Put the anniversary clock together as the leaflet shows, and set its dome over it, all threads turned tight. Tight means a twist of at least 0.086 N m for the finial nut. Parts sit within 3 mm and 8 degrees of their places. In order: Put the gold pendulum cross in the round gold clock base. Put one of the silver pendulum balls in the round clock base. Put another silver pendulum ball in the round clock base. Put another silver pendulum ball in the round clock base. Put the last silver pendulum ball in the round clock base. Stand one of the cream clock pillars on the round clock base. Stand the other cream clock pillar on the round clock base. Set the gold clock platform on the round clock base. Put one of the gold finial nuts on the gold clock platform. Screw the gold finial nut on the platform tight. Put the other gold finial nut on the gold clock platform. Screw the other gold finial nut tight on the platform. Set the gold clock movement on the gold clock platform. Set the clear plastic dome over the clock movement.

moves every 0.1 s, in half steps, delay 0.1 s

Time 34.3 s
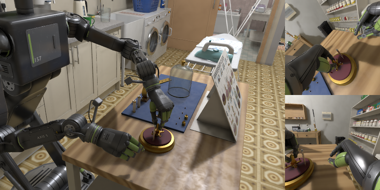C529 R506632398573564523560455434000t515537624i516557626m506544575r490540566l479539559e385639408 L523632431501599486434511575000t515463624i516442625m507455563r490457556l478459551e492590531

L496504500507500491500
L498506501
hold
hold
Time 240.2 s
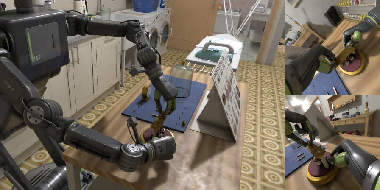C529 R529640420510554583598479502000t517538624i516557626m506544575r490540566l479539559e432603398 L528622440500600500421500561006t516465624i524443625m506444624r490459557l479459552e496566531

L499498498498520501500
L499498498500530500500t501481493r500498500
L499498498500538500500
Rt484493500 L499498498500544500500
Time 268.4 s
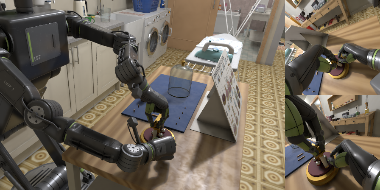C529 R529640420510554583598479502000t518537624i516557626m506544575r490540566l479539559e432603398 L520622420499600500401499486006t515464625i524445626m506441626r490460561l479460555e486572494

Rt480489500
Lt500489497r500499497l500499498
Lt500488496i499505498m500507497l500499498
Rt480490500 L500498504500514500500t500487496m500508497
L502498503501544502500r500499499l500499499e521496539
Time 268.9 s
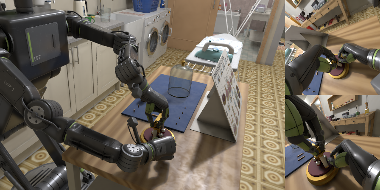C529 R529640420510554584598479502000t518537624i516557626m506544575r490540566l479539559e432603399 L520622421499600500401499486006t516464625i524445625m506441626r490459558l479460553e486572494

L502498503501574502500t499487496l500499499
L502498503500594500500
L502498503500602500500r499499499e526500580
L502498503500600500500
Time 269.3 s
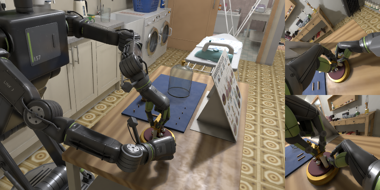C529 R529640420510554584598479502000t518538624i516557626m506544575r490540566l479539559e432603398 L520622421499600501406499534006t516464625i524445625m507442626r490458557l478458551e491573506

L501498502500596500500e512494551
L501498502500588500500
L503498501500582500500
L503498501498580501500
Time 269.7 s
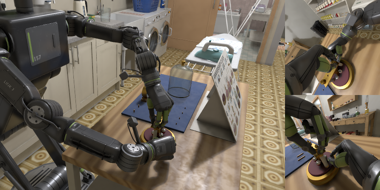C529 R529640420510554583598479502000t518538624i516557626m506544575r490540566l479539559e432603398 L520622421499600502451498587006t516464625i524445625m507441626r490458556l478458551e494572516

L501498502498580501500
L501498502500580500500t497487496r500499500
Rt480488501 L500498500500576500500
L500498500500570500500
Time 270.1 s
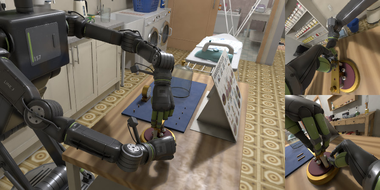C529 R529640420510554583598479502000t518539624i516557626m506544575r490540566l479539559e432603398 L520622421500600502507498600006t516464625i524445625m507441626r490458556l478458551e493575512

L500498500500562500500
Rt481487500 L500498500500540500500
Rt481486500 L497498499
hold
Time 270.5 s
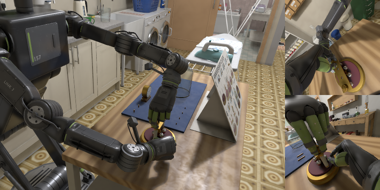C529 R529640420510554583598479502000t518540625i516557626m506544575r490540566l479539559e432603398 L520622421501600501548499588006t516464625i524445625m507441626r490457556l478458551e488573497

Rt481485500 L498498501t497489496i499503499m499507497
Lt498492498i499501500m500505498
Rt481485500 Lt499497499i500501500m500502499
L498498501500496500500t500501500i500499500m500499500
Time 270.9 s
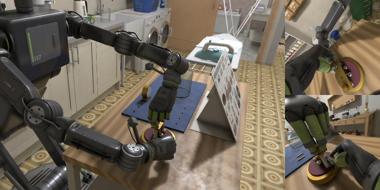C529 R529640420510554583598479502000t518539624i516557626m506544575r490540566l479539559e432603398 L520622421501600501549499587007t515464625i524445625m506441626r490457556l478458551e487573497

Rt482484500 L500498500500474500500t500503500i500497500m500497500
L500500500498450501500t500504500i500495500m500495500e526512568
R491522501 L499500503498436501500t500506499i500492499m500494499r500500503l500500502
L498498504498426501500i500493499m500497499r500502506l500501503
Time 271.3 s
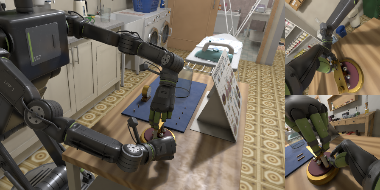C529 R529640420510554583598479502000t518538623i516557626m506544575r490540566l479539559e432603398 L520622421500600501525499597014t515468625i524441625m507437626r490457556l478458551e491575505

L498498501497422499500t500502499i500496500r500501504l501503504
Rt482485501 L497498499498422501500m500501500r500503504l501502505
L496498498498422501500r500501505l500500503e502506511
L497498499500422500500r500502503l500500503
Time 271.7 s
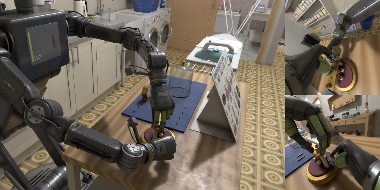C529 R529640420510554583598479502000t517538623i516557626m506544575r490540566l479539559e432603398 L520622422500600501469499595021t515471624i524436625m507435625r490459562l479461556e494573517

L499498498500416500500r500500502
L499498498498410501500r500500501l501501502
Rt482486501 L499500498498402501500
L499500498500396500500
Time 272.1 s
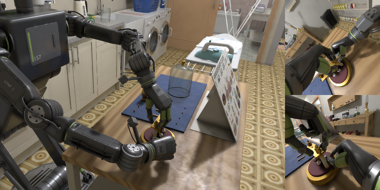C529 R529640420510554583598479502000t517537624i516557626m506544575r490540566l479539559e432602398 L520622421499600500418499557020t515471624i524436625m507436625r490460565l478461559e493574513

L499498498500400500500r500500501
L498498501500410500500e466494420
Rt482487501 L497500502502440499500
L498500501502474499500
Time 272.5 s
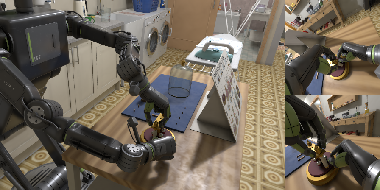C529 R529640420510554584598479502000t518537624i516557626m506544575r490540566l479539559e432603398 L520622421499600499400499491020t515471624i524436625m507436625r490460566l479461559e488573498

hold
Rt482487501
Lt500499500i500501500m500502500
Lt500496500i500504500m500505500
Rt482487500 L499498503500498500500
